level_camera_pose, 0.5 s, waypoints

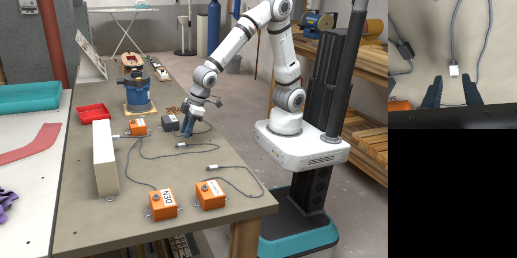R -35 535 1039, -33 94 -10, 30 0 -96, 32. Base. Camera 1414, 0 45 89, 100 0 0
R491634510467594490530500404032 B500500500

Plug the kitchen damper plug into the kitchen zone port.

R489644508467594490528500404032
